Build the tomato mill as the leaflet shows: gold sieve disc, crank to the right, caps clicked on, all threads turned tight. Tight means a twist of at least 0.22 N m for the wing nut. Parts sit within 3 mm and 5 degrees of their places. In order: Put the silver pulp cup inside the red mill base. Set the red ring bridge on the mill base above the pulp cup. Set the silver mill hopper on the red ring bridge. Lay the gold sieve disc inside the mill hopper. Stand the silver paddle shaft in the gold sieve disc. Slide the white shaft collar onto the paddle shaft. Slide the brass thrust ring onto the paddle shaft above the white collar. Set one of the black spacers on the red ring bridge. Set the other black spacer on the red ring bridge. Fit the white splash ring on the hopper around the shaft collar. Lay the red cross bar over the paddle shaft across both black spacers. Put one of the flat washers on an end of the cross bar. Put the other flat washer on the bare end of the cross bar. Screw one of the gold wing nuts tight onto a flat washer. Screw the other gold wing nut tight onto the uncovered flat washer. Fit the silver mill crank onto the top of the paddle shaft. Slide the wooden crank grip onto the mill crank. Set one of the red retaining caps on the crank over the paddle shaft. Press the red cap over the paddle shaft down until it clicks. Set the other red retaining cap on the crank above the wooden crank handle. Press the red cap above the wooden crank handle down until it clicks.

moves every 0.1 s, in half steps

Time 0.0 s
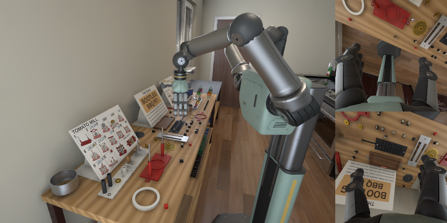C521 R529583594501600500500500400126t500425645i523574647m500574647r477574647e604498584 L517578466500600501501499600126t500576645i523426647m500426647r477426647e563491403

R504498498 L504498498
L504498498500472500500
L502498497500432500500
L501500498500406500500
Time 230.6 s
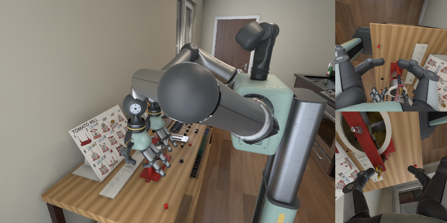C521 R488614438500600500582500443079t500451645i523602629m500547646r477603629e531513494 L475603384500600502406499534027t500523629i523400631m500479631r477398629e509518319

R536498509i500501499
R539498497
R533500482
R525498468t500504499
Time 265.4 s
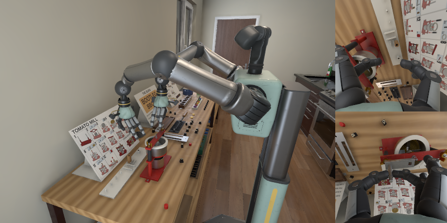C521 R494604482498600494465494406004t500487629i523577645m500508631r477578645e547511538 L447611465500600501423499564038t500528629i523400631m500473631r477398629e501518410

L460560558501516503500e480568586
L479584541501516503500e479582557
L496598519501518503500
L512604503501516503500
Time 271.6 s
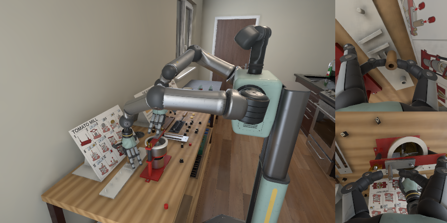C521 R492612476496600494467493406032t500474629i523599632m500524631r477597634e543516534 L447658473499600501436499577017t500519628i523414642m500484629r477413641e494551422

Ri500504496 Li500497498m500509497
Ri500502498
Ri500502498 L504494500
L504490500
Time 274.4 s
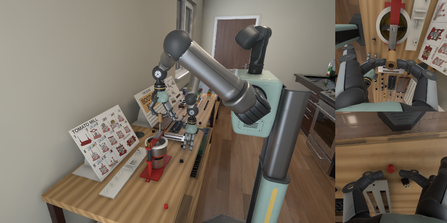C521 R543662519500600499467499406032t500474629i523602629m500524631r477596635e557546578 L492595478501600498406501535017t500519628i523413642m500484630r477416643e510502409

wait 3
R501498498
hold
hold
L499500497505500496500
L499502495509500492500
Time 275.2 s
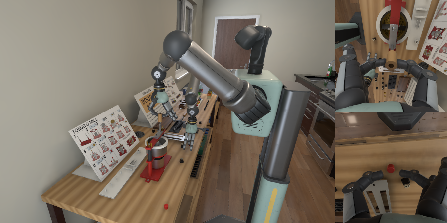C521 R543662519500600499467499406032t500474629i523602629m500524631r477596635e557546578 L492595478503600500406503535017t500519628i523413641m500484630r477416643e510503408

L500510496
L502518497
L503518499
L503512499
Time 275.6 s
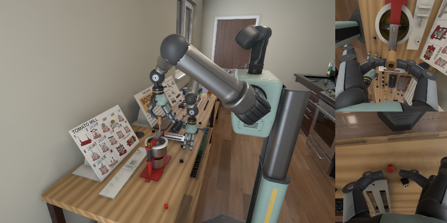C521 R543662519500600499467499406032t500474629i523602629m500524631r477596635e557546578 L492598478505600502406504535017t500519628i523413641m500484630r477416643e508506405

L503510499
L503508499
hold
hold
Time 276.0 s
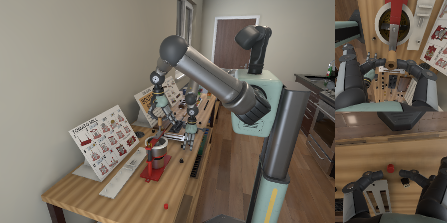C521 R543662519500600499467499406032t500474629i523602629m500524631r477596635e557546578 L492600478505600502406504535017t500519628i523413641m500484630r477416643e507507406

hold
L501512498
L501526498
L502538497498500499500
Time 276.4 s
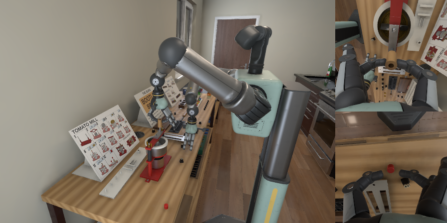C521 R543662519500600499467499406032t500474629i523602629m500524631r477596635e557546578 L492604478505600502406504535017t500519628i523413641m500484630r477416643e506508406

L502540497
L503534499499500502500
L504524498
L502512497
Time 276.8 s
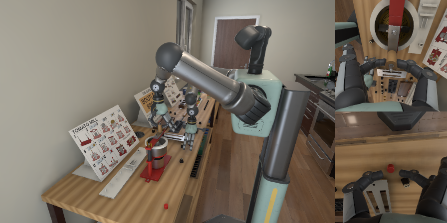C521 R543662519500600499467499406032t500474629i523602629m500524631r477596635e557546578 L492611478504600501406504535017t500519628i523413641m500484630r477416643e504512408

hold
hold
Lt500495498i500499499m500507497r500496498
R501500498501500498500 L501496498t500498499m500503499r500499499
Lt500501500i500499500m500500501r500501500
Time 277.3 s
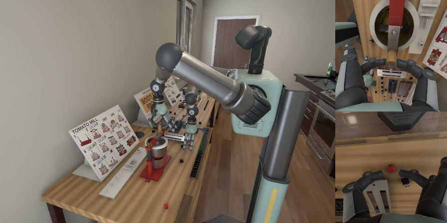C521 R543662519500600499467500406032t500474629i523602629m500524631r477596635e557546578 L492611478504600501406504535018t500519628i523415642m500484630r477415642e504512408

Lm500499500r500501501
R501498498 L504498498t500501500
L504496498t500501500m500499499
L503478495t500503500i500497498m500497500r500498499
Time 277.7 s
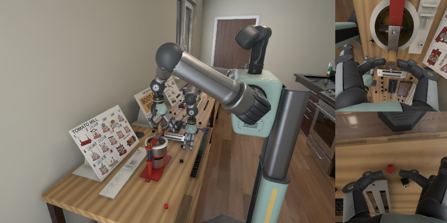C521 R543662519501600500467500406032t500474629i523602629m500524631r477596635e557546578 L492610477504600501406504535021t500520629i523413641m500482631r477415643e504512407

L504464486t500507500i500493495m500493500r500492495e514478492
L508476454t500506500i500489492m500494500r500488491
L513498422t500503501i500490492m500497500r500492494
L512510403i500492493r500489491
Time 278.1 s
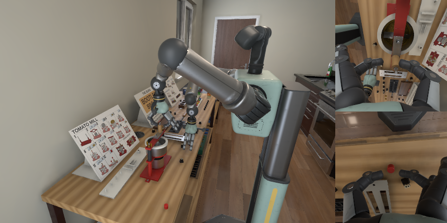C521 R543662519501600499467500406032t500474629i523602629m500524631r477596635e557546578 L493606468504600501406503535032t500526629i523404634m500476631r477408638e506509398

L511514400499500502500i500494495r500489491
R501498498 L513516401r500491493e517512415
L515516402r500493494e522514414
L514516404e525518413
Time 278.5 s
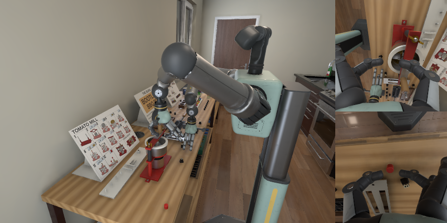C521 R543662519501600500467500406032t500474629i523602629m500524631r477596635e557546578 L495610446503600501406502535032t500526629i523397629m500476631r477399631e510512377

L515516402499500502500r500498498
L515518402
L514522404
L513530406500500500500
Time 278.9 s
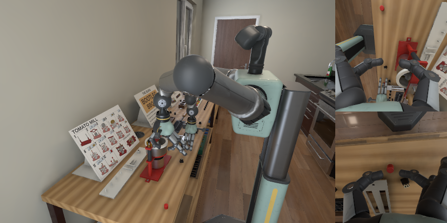C521 R543662519501600500467500406032t500474629i523602629m500524631r477596635e557546578 L497614424502600501406501535032t500526629i523397629m500476631r477398629e518520357

L513538410
L513548417499500502500e539558432
L512558424e537570440
L512570435499500502500e531580451
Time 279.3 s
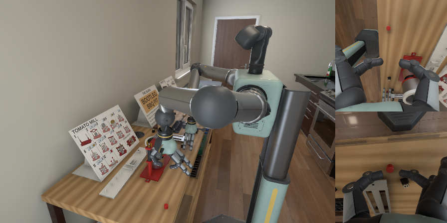C521 R543662519501600500467500406032t500474629i523602629m500524631r477596635e557546578 L499625405501600502406501535032t500526629i523397629m500476631r477397629e527535340

L509580448499500502500e527578462
L507588460e518568473
L507590472499500502500e509556484
L506588482e498542496
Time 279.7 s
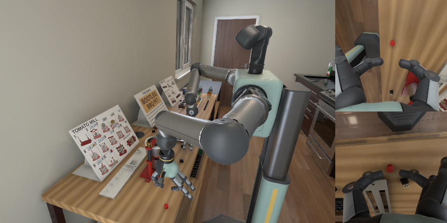C521 R542661519501600500467500406032t500474629i523602629m500524631r477596635e557546578 L500644396501600501406500535032t500526629i523398629m500476631r477397629e532550334

L505584491e489534503
L504562498499500502500e487520506
L504542500e490512506
L504522500e495508501
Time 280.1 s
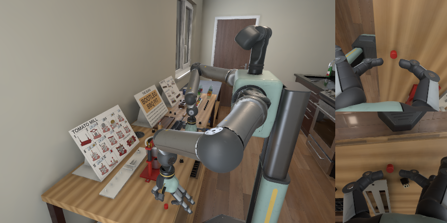C521 R542662519501600500467500406032t500474629i523602629m500524631r477596635e557546578 L500660394500600501406500535032t500526629i523398629m500476631r477397629e530556335

hold
hold
hold
hold
hold
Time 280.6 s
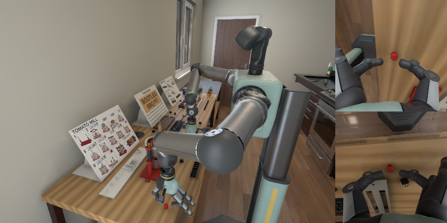C521 R543662519501600500467500406032t500474629i523602629m500524631r477596635e557546578 L500660394500600501406500535032t500526629i523398629m500476631r477397629e530556335

L501498503
hold
hold
L503498502
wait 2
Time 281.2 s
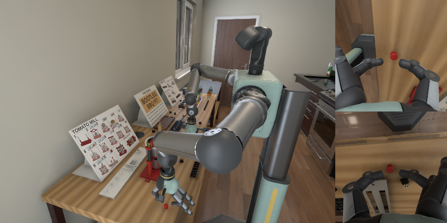C521 R543662519501600500467500406032t500474629i523602629m500524631r477596635e557546578 L500660395500600501406500535032t500526629i523398629m500476631r477397629e530556335

L497510501501500503500
L496524500500498504500
Re498500499 L497528501e489512507
L502522501e492514509
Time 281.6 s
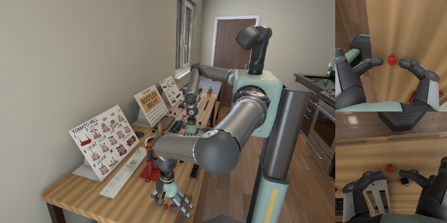C521 R543662519501600500467500406032t500474629i523602629m500524631r477596635e557546578 L499665395498600501406498534032t500526629i523398629m500476631r477397629e529558336

L503512499
hold
hold
hold
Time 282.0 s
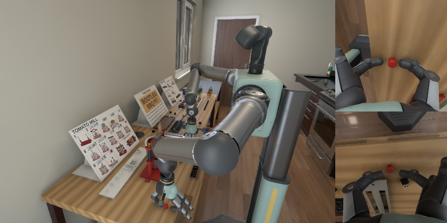C521 R543662519501600500467500406032t500474629i523602629m500524631r477596635e557546578 L499666394498600501406498534032t500526629i523398629m500476631r477397629e529559336

Lt500496500m500503500
Lt500495500m500505500
Lm500505500
Lt500496500m500505500
Lm500505500
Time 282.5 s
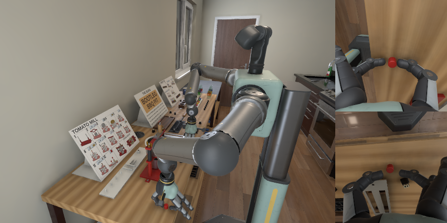C521 R543662519501600500467500406032t500474629i523602629m500524631r477596635e557546578 L499666394498600501406498534022t500521629i523398629m500481631r477397629e529559336

Lt500497499m500505500
Lt500497499m500505500
Lt500496499m500505500
Lt500501500m500501500
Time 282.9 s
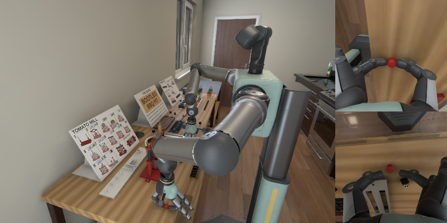C521 R543662519501600500467500406032t500474629i523602629m500524631r477596635e557546578 L499666394498600501406498534015t500518629i523398629m500486631r477397629e529559336

Lt500499498i500501501m500504497r500502502
Lt500496497i500504503m500509495r500506505
Lt500493496i500507506m500511493
L502496501i500506505m500510495r500506505
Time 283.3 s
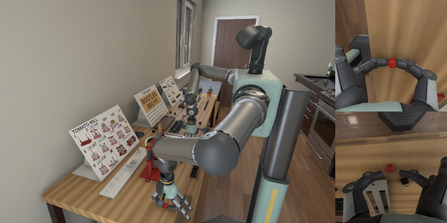C521 R543662519501600500467500406032t500474629i523602629m500524631r477596635e557546578 L499666394498600501406498534012t500518628i523401632m500488629r477402633e529559336

L502492501t500492497i500506505m500511495r500506505
L503480502i500506505r500506505
L503462502i500506504r500507505
L501440505
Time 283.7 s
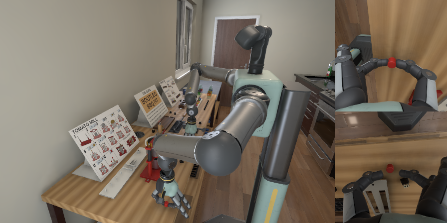C521 R542662519501600500467500406032t500474629i523602629m500524631r477596635e557546578 L499662395498600501406498534012t500517628i523409638m500488630r477408638e530558335

L499418509498500499500i500504502m500512494
L498404520i500505503r500502501
L495400532499500497500i500506503r500502501
L493404544i500506503r500503502e464462530
